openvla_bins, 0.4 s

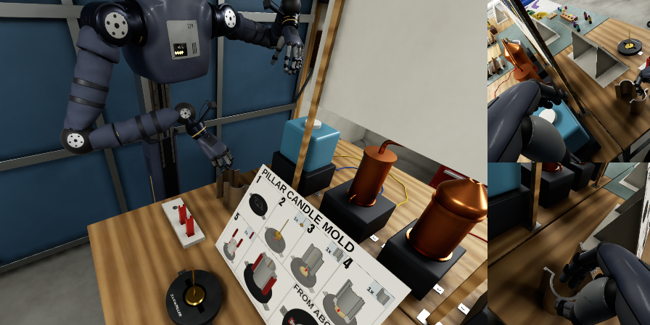R -73 0 909, 15 64 75, 76 42 -50, 19, tips 15 30 124, 24 64 125, 6 64 125, -10 40 66, -21 39 59. L 134 -356 919, -31 83 46, -35 -55 76, 96, tips 15 12 123, 21 -106 124, 4 -106 125, -13 -107 122, -28 -104 102. Base. Camera 1511, 7 -82 -56

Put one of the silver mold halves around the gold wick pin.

127 142 136 128 128 128 52 128 128 128 128 128 128 128 128 128 128 128 128 128 128 128 128 128 128 128 128 128 255 128 128 128 128 128 128 128 128 128 128 128 128 128 128 128 128 128 128
